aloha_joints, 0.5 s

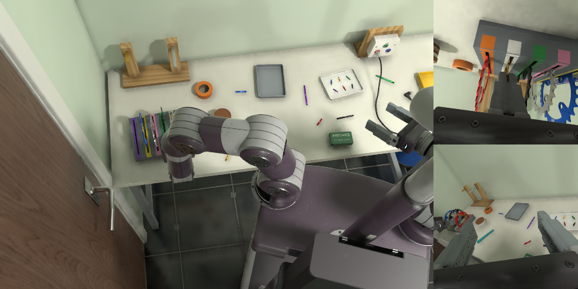R joints 19 -4 62 124 -78 -78 -169, 332 -57 260, 51 83 -21, 81 -55 -22, 94. L joints 91 22 65 91 -66 -50 2, 213 526 72, 70 33 -63, -43 90 -1, 2. Torso joints 741. Base. Camera -344 248 1365, 40 10 -91, 25 -97 0
[1.585, 0.388, 1.141, 1.587, -1.158, -0.879, 0.035, 0.02, 0.337, -0.072, 1.074, 2.166, -1.355, -1.363, -2.943, 1.00, 0.741, 0.000, 0.000, 0.000]

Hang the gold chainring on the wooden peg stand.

[1.559, 0.182, 1.007, 1.790, -1.251, -0.827, 0.215, 0.00, 0.336, -0.072, 1.074, 2.166, -1.355, -1.363, -2.944, 1.00, 0.741, 0.000, 0.000, -0.001]
